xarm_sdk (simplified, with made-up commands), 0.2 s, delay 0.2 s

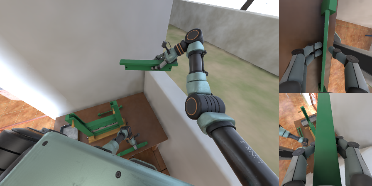R 620 87 648, -15 73 -66, 98 21 1, 14, tips 0 -15 145, 12 16 146, -12 16 146. L 280 103 16, -21 -41 -89, -69 -57 43, 16, tips 0 16 146, 12 -17 146, -12 -17 147. Base. Head 17 50. Camera 129 23 979, 61 19 -77, 29 -96 0
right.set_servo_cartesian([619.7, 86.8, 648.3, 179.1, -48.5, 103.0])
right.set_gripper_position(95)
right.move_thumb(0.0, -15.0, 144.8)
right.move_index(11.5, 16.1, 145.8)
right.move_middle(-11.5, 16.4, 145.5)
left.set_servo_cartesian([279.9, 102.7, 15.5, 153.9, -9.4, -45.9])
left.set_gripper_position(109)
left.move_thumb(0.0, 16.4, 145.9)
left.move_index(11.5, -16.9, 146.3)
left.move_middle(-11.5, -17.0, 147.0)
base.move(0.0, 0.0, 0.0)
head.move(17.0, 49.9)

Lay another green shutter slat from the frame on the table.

right.set_servo_cartesian([619.7, 86.7, 648.8, 179.1, -48.6, 103.0])
right.set_gripper_position(0)
right.move_thumb(0.0, 4.9, 134.9)
right.move_index(11.5, -2.4, 137.2)
right.move_middle(-11.5, 1.5, 139.9)
left.set_servo_cartesian([291.1, 140.6, 64.3, 153.5, -10.2, -45.3])
left.set_gripper_position(162)
left.move_thumb(0.0, 20.6, 145.8)
left.move_index(11.5, -20.4, 146.3)
left.move_middle(-11.5, -20.6, 147.0)
base.move(-0.1, 0.1, 0.0)
